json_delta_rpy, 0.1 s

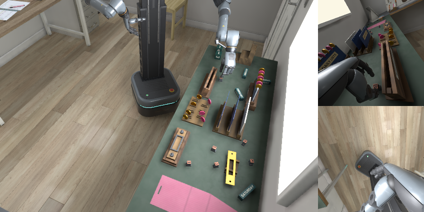R 250 -180 219, -10 91 -39, -20 -41 -89, 96, tips 17 -13 122, 29 106 123, 6 107 125, -18 107 121. L 658 237 64, -8 -15 -99, -98 20 5, 20, tips 17 -21 123, 26 -71 125, 6 -43 75, -13 -40 67. Base. Camera 1626 -486 1009, -64 21 -74, 29 96 2

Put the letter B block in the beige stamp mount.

{"left": {"position": {"x": -0.4, "y": 0.0, "z": -0.9}, "grip": 0.15, "thumb": {"thumb_x": 0.0, "thumb_y": 7.4, "thumb_z": 1.0}, "index": {"index_x": 0.9, "index_y": -6.4, "index_z": 2.0}}}
